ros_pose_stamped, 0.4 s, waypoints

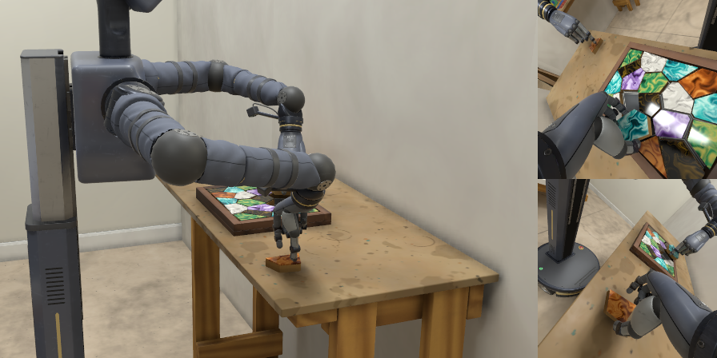R 369 -337 45, 0 0 -100, -13 99 0, 39, tips 15 9 124, 15 84 126, 7 44 74, -10 40 66, -21 39 59. L 479 66 66, 8 24 -97, 28 93 25, 32, tips 15 -14 124, 15 -78 125, 6 -45 64, -10 -42 58, -22 -41 52. Base. Camera -54 -1759 623, 25 93 -28, 97 -26 1
right_pose: {position: {x: 0.3688, y: -0.3372, z: 0.0448}, orientation: {x: -0.064, y: 0.998, z: 0.001, w: 0.002}}
right_gripper: {position: 0.0395}
right_thumb: {thumb_x: 0.0148, thumb_y: 0.0092, thumb_z: 0.1242}
right_index: {index_x: 0.0148, index_y: 0.0836, index_z: 0.1255}
right_middle: {middle_x: 0.0066, middle_y: 0.0438, middle_z: 0.0741}
right_ring: {ring_x: -0.0101, ring_y: 0.0404, ring_z: 0.0658}
right_little: {little_x: -0.0212, little_y: 0.0394, little_z: 0.0595}
left_pose: {position: {x: 0.4790, y: 0.0658, z: 0.0656}, orientation: {x: 0.143, y: 0.982, z: 0.124, w: 0.023}}
left_gripper: {position: 0.0324}
left_thumb: {thumb_x: 0.0151, thumb_y: -0.0142, thumb_z: 0.1239}
left_index: {index_x: 0.0152, index_y: -0.0785, index_z: 0.1252}
left_middle: {middle_x: 0.0064, middle_y: -0.0447, middle_z: 0.0643}
left_ring: {ring_x: -0.0096, ring_y: -0.0415, ring_z: 0.0577}
left_little: {little_x: -0.0216, little_y: -0.0410, little_z: 0.0521}
base: {forward: 0.0000, left: 0.0000, turn_left: 0.000}

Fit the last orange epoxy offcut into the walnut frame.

right_pose: {position: {x: 0.3704, y: -0.3362, z: 0.0359}, orientation: {x: -0.064, y: 0.998, z: -0.002, w: 0.000}}
right_gripper: {position: 0.0328}
right_thumb: {thumb_x: 0.0148, thumb_y: 0.0142, thumb_z: 0.1242}
right_index: {index_x: 0.0148, index_y: 0.0786, index_z: 0.1255}
right_middle: {middle_x: 0.0066, middle_y: 0.0439, middle_z: 0.0733}
right_ring: {ring_x: -0.0101, ring_y: 0.0401, ring_z: 0.0652}
right_little: {little_x: -0.0209, little_y: 0.0395, little_z: 0.0596}
left_pose: {position: {x: 0.4802, y: 0.0660, z: 0.0595}, orientation: {x: 0.144, y: 0.982, z: 0.124, w: 0.023}}
left_gripper: {position: 0.0169}
left_thumb: {thumb_x: 0.0156, thumb_y: -0.0218, thumb_z: 0.1232}
left_index: {index_x: 0.0158, index_y: -0.0712, index_z: 0.1245}
left_middle: {middle_x: 0.0064, middle_y: -0.0448, middle_z: 0.0643}
left_ring: {ring_x: -0.0097, ring_y: -0.0416, ring_z: 0.0576}
left_little: {little_x: -0.0208, little_y: -0.0402, little_z: 0.0525}
base: {forward: -0.0001, left: 0.0000, turn_left: 0.000}
